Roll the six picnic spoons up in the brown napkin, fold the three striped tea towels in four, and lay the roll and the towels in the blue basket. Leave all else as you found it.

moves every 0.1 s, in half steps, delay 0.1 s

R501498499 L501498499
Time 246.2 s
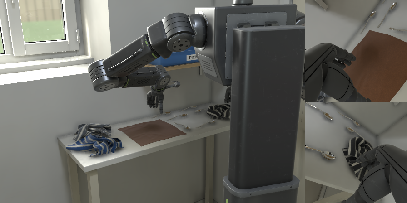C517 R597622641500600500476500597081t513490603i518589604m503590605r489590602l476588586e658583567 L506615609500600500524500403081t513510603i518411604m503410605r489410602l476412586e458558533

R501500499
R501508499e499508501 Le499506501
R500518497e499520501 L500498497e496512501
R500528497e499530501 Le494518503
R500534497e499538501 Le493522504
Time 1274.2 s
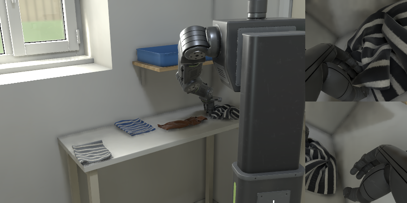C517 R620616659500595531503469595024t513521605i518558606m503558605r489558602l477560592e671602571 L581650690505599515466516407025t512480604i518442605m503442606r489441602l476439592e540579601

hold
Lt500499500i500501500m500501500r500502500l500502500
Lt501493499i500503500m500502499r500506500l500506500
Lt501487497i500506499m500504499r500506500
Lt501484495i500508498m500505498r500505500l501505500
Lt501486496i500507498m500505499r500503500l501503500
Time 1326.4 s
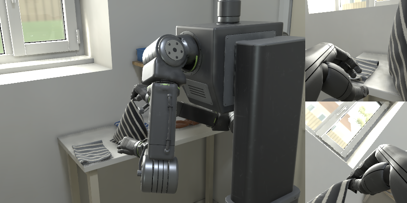C517 R480591575453556569469417546000t510535605i517540605m502540606r490538602l477540592e582607541 L477634548491561579588541478024t512479604i517443605m503442605r489443602l477441592e504602435

hold
hold
hold
hold
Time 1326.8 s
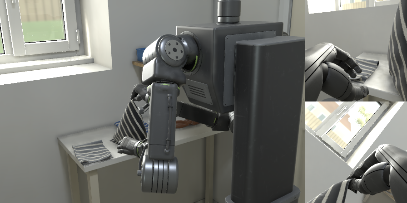C517 R480591575453556569469417546000t510535605i517540605m502540606r490538602l477540592e582607541 L477634548491561579588541478024t512479604i517443605m503442605r489443602l477441592e504602435

hold
hold
hold
hold
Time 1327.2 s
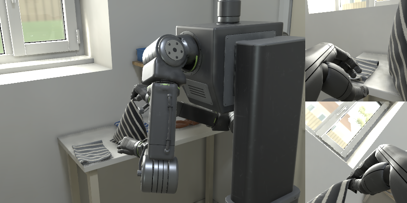C517 R480591575453556569469417546000t510535605i517540605m502540606r490538602l477540592e582607541 L477634548491561579588541478024t512479604i517443605m503442605r489443602l477441592e504602435

hold
hold
hold
L511504500498506513500
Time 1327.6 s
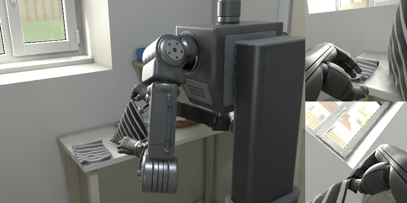C517 R480591575453556569469417546000t510535605i517540605m502540606r490538602l477540592e582607541 L477634548491561579588541478024t512479604i517443605m503442605r489443602l477441592e504602435

L523512501496512525500r500499500
L531518501495516535500
L533520500495518538500l500499500
L533520500493518539500
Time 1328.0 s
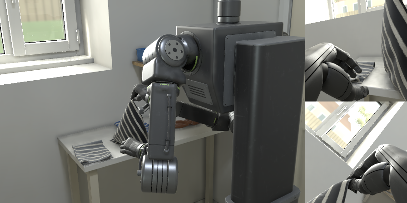C517 R480591575453556569469417546000t510535605i517540605m502540606r490538602l477540592e582607541 L480636548487561578580553472024t512479604i517443605m503442605r489442602l477441592e504602435

L533520500493520539500
L533520500493518539500
L533518500495518538500
L533518500495518538500
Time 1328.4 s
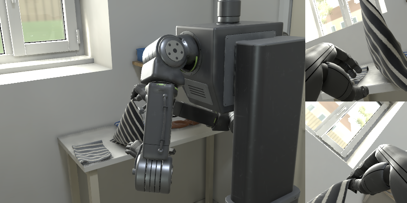C517 R480591575453556569469417546000t510535605i517540605m502540606r490538602l477540592e582607541 L485640548481560578562569462024t512479604i517443605m503442605r489442602l477440592e501602436

L533520500495518538500t500501500i500499500m500499500r500499500
L533520500493518539500
L533520500493518539500
L533520500493518539500
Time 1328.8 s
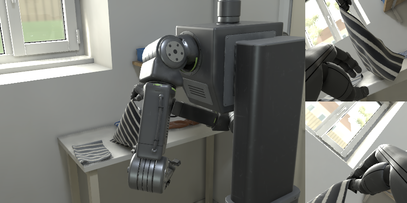C517 R480591575453556569469417546000t510535605i517540605m502540606r490538602l477540592e582607541 L490643548476558578540579453025t512479604i517442605m503442605r489441602l477440592e497602438

L531518501495518535500
L523514501496512525500
hold
hold
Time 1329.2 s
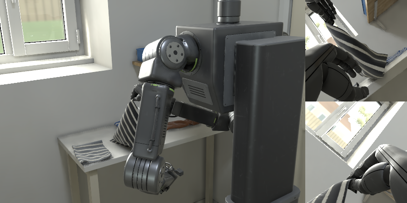C517 R480591575453556569469417546000t510535605i517540605m502540606r490538602l477540592e582607541 L494646548471555578520583448025t512480604i517442605m503442605r489441602l477440592e495603440

hold
hold
hold
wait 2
L504498499
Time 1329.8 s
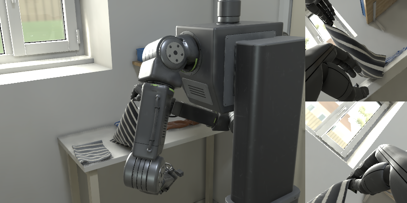C517 R480591575453556569469417546000t510535605i517540605m502540606r490538602l477540592e582607541 L494646548471555578519583448025t512480604i517442605m503442605r489441602l477440592e495603440

hold
hold
hold
hold
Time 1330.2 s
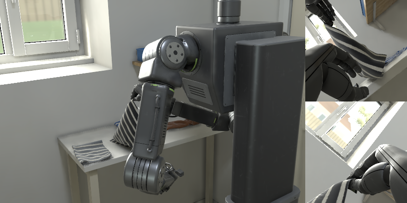C517 R480591575453556569469417546000t510535605i517540605m502540606r490538602l477540592e582607541 L495646548471555578519583448025t512480604i517442605m503442605r489441602l477440592e495603440

hold
hold
B495500500
B482502500
L503498497 B466504500
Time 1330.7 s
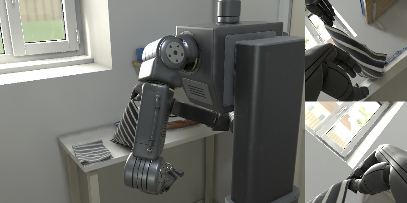C517 R480592575453556568469417546000t510535605i517540605m502540606r490538602l477540592e582607540 L495646548471555578519583448025t512480604i517442605m503442605r489441602l477440592e495603440

B455505500
B454504500
B462504500
B477502500
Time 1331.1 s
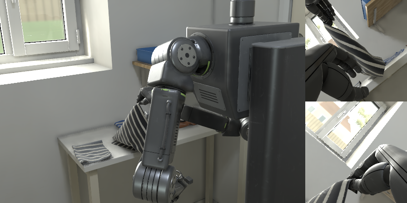C517 R488591558453556569469417546000t510535605i517540605m502540606r490538602l477540592e589607525 L503646532471555578519584448025t512480604i517442605m503442605r489441602l477440592e502603424

hold
hold
hold
hold
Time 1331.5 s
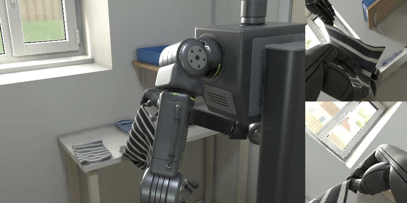C517 R491591555453556569469417546000t510535605i517540605m502540606r490538602l477540592e592606520 L505646528471555578519583448025t512480604i517442605m503442605r489441602l477440592e505603420

hold
hold
hold
hold
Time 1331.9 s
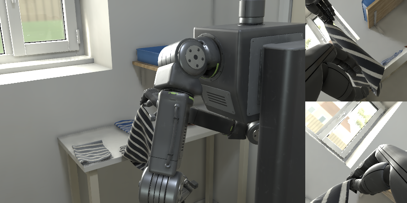C517 R491591554453556569469417546000t510535605i517540605m502540606r490538602l477540592e592607520 L505646528471555578519583448025t512480604i517442605m503442605r489441602l477440592e505603420

hold
hold
hold
hold
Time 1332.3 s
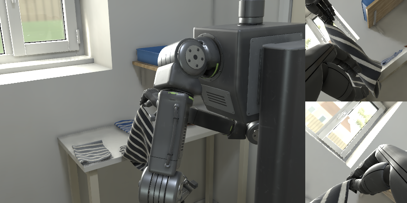C517 R490591555453556569469417546000t510535605i517540605m502540606r490538602l477540592e592607520 L505646528471555578519583448025t512480604i517442605m503442605r489441602l477440592e505603420

hold
hold
hold
hold
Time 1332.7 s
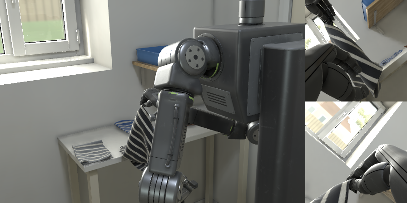C517 R490591555453556569469417546000t510535605i517540605m502540606r490538602l477540592e592607520 L505646528471555578519583448025t512480604i517442605m503442605r489441602l477440592e505603420

hold
hold
hold
hold
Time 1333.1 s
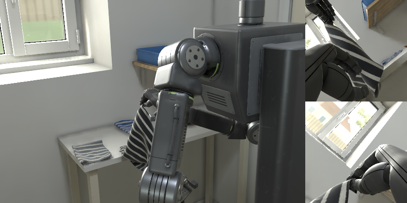C517 R490591555453556569469417546000t510535605i517540605m502540606r490538602l477540592e592607520 L505646528471555578519583448025t512480604i517442605m503442605r489441602l477440592e505603420

hold
hold
hold
hold
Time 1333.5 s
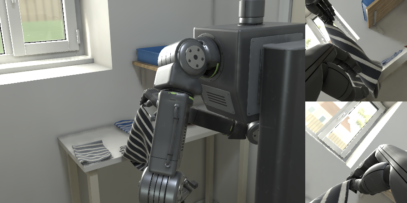C517 R490591555453556569469417546000t510535605i517540605m502540606r490538602l477540592e592607520 L505646528471555578519583448025t512480604i517442605m503442605r489441602l477440592e505603420

B504499500
B515498500
B530496500
B541494501
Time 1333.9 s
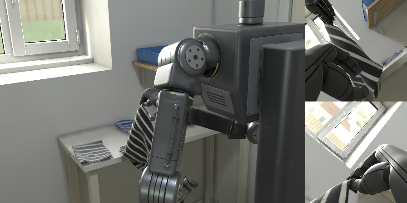C517 R490591556453555569469417546000t510535605i517540605m502540606r490538602l477540592e591607523 L504646529471555578519584448025t512480604i517442605m503442605r489441602l477440592e504603422

B545493501
B541494501
B530496500
B514498500
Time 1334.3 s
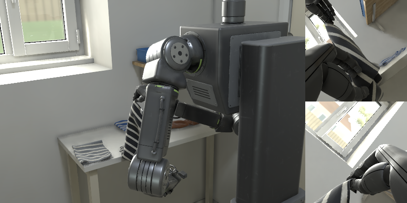C517 R482592574453556568468417547000t510535605i517540605m502540606r490538602l477540592e584607539 L496647547471556578519583448025t512480604i517442605m503442605r489441602l477440592e497603438

hold
hold
hold
hold
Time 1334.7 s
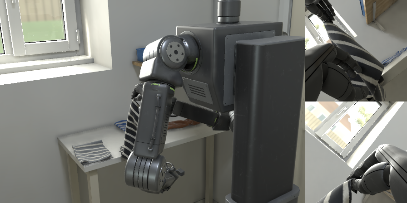C517 R481591575453556569469417546000t510535605i517540605m502540606r490538602l477540592e582607542 L496646549471555578519583448025t512480604i517442605m503442605r489441602l477440592e496603441

hold
hold
hold
hold
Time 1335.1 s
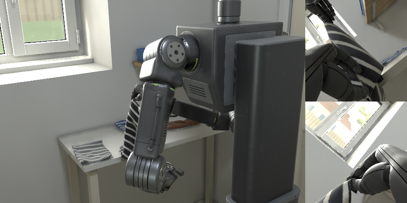C517 R481592576453556568468417546000t510535605i517540605m502540606r490538602l477540592e582607542 L495646550471555578519583448025t512480604i517442605m503442605r489441602l477440592e495603441

hold
hold
hold
hold
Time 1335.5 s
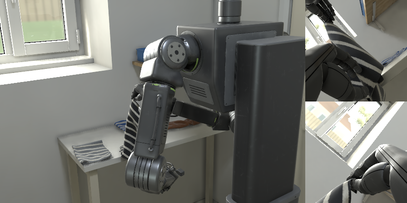C517 R481591576453556568469417546000t510535605i517540605m502540606r490538602l477540592e582607542 L495646549471555578519583448025t512480604i517442605m503442605r489441602l477440592e495603441

hold
hold
R500498503506500489500 L506502495501498501500
R497498506512498478500 L510504490501496501500
R494498505516498468500 L513506488501496501500
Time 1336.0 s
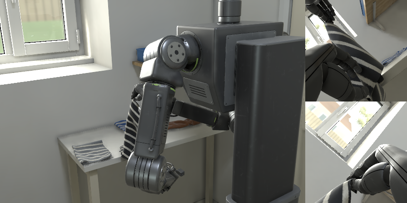C517 R481591576455556569466417545000t510535605i517540605m502540606r490538602l477540592e582606542 L495646549471555578519584448025t512480604i517442605m503442605r489441602l477440592e496603441

R494498505519498465500 L516506488503494500500
R494498505519498465500 L515506486
R494498508519498465500 L515506486503494500500
R494498508518498467500 L513506488501494501500
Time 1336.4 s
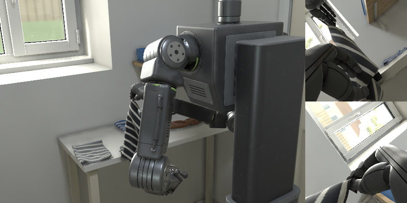C517 R480591578466556575449422535000t510536605i517540605m502540606r490538602l477540592e580605545 L497648547468554578521584450025t512480604i517442605m503442605r489441602l477440592e498603441

R493498507518498467500 L513506488503494503500
R493500507518498467500 L512504489
R493502507518498464500 L510504490504496502500
R493502510518496464500 L509504492
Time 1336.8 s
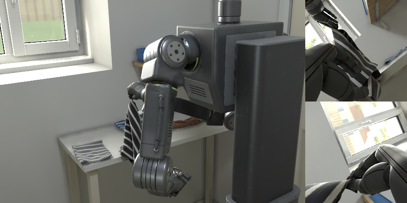C517 R478591579476553581433430526000t510536604i517540605m502540606r490538602l477540592e577604548 L499649545465552578521585452025t512480604i517442605m503442605r489441602l477440592e500604441

R493502510517496465500 L507504493
R493502510517496465500 L507502493501498501500
R493504510517496465500 L507504493503496503500
R491504508517496465500 L506504492
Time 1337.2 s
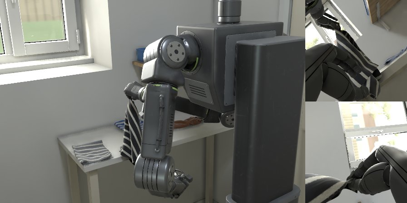C517 R477592581485549586419444518000t510536604i517540605m502540607r490538602l477540592e575602551 L500649544464551578522586453025t512480604i517442605m503442605r489441602l477440592e501604441

R491502508515496466500 L504502493
R494500505511498476500 L504500496503498500500
L503500497
hold
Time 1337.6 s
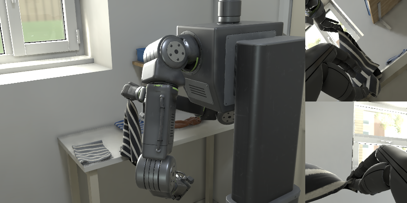C517 R475592583492543590410458512000t510536604i517540605m501541607r490538602l477540592e572600554 L501650543462550578522587455025t512480604i517442605m503442605r489441602l477440592e502604441

hold
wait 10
R500476503501498504500
R496452507503496509500e493482531
R494434511503494511500e490472548
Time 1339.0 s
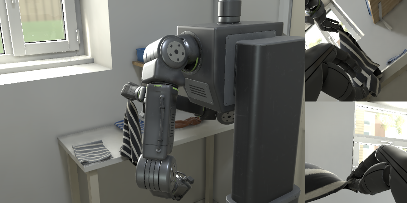C517 R475592583492543590410458512000t510536604i517540605m501541607r490538602l477540592e572599554 L501650543462550578522587456025t512480604i517442605m503442605r489441602l477440592e502604442

R494428511502494514500e487472545
R494428511502494514500
R493428513502494514500
R491430514503494511500
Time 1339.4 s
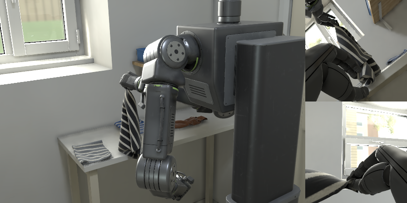C517 R473580585485541590413451508000t510536604i517540605m501541607r490538602l477540592e570595561 L501650543462550578522587456025t512480604i517442605m503442605r489441602l477440592e502604442

R487434518503494511500
R482438525501494510500e482466536
R479442533500494508500e482454550
R478446538500494506500e484440565
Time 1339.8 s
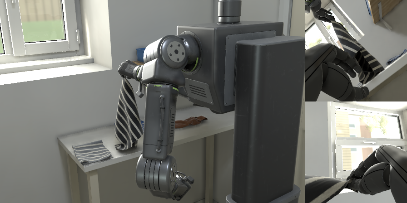C517 R471569588480539590416445505000t510536604i517540605m501540607r490538602l477540592e567591565 L501650543462550578522587456025t512480604i517442605m503442605r489441602l477440592e502604442

R476450542498494504500e486440558
R475450543500494506500e486442549
R475450543500494506500e486440546
R473448542500494506500e487436545
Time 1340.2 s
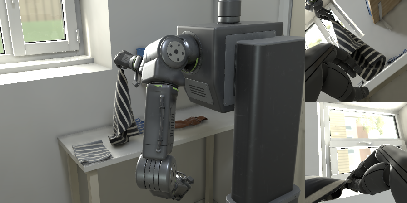C517 R466560595475539589418443502000t510536604i517540605m501540607r490538602l477540592e564581575 L501650543462550578522587456025t512480604i517442605m503442605r489441602l477440592e502604442

R473450542498494504500e489430546
R473452545498494504500e489440535
R473456547498494504500e488450525
R472464549500494503500
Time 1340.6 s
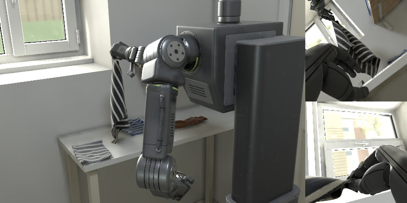C517 R460552603471539588419441500000t510536604i517540605m501540607r490538602l477540592e562570582 L501650543462549578522587456025t512480604i517442605m503442605r489441602l477440592e502604442

R470474550500494503500
R469486554501496501500
R467492558503496500500
R466496560
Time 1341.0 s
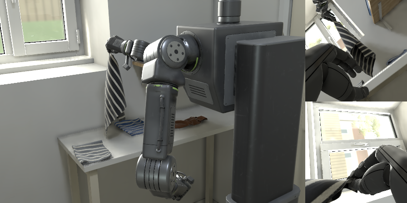C517 R454547612468539587420440498000t510536604i517540605m501540607r490538602l477540592e559564584 L501650543462550578522587456025t512480604i517442605m503442605r489441602l477440592e502604442

R464498558501496499500
R466498557501496499500e475456499
R466498557501496499500e472442502
R467498558e467432500
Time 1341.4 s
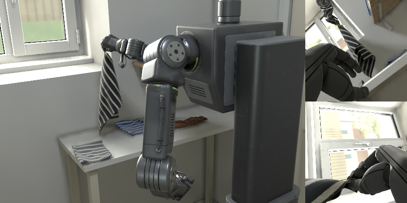C517 R448547623467538586420440496000t510536604i517540605m501540607r490538602l477540592e555558584 L501650543462550578522587456025t512480604i517442605m503442605r489441602l477440592e502604442

R469498557501498499500e465434492
R479498539501498499500e473454489
hold
hold
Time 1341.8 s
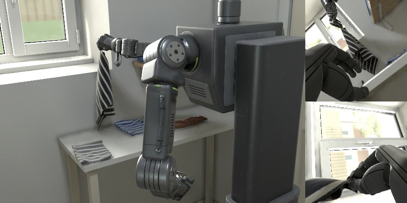C517 R442547632467537586419441494000t510536604i517540605m501540607r490538602l477540592e550547583 L501650543462550578522587456025t512480604i517442605m503442605r489441602l477440592e502604441

hold
hold
R503498500
hold
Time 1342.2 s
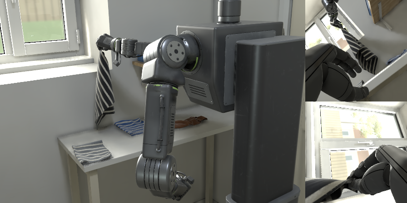C517 R441547633466537586419441494000t510536604i517540605m501540607r490538602l477540592e549547583 L501650543462550578522587456025t512480604i517442605m503442605r489441602l477440592e502604442

hold
hold
hold
hold
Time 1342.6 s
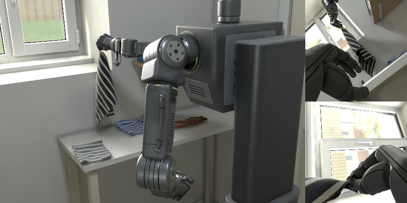C517 R441547633466537586419441494000t510536604i517540605m501540607r490538602l477540592e549546583 L501650543462550578522587456025t512480604i517442605m503442605r489441602l477440592e502604442

hold
hold
hold
hold
